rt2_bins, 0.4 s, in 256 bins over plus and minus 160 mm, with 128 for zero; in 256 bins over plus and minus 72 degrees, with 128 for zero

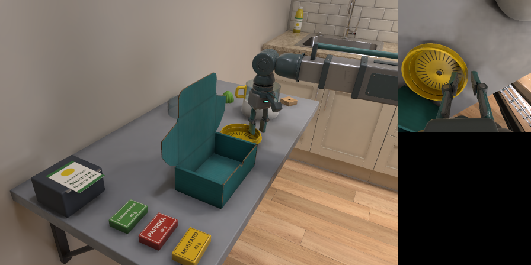R 618 40 918, 0 0 -100, -63 -78 0, 28. Base. Camera 333 935 1408, 43 -76 -49, -86 -51 2

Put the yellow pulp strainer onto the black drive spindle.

0 128 128 128 128 128 128 255 128 128 128
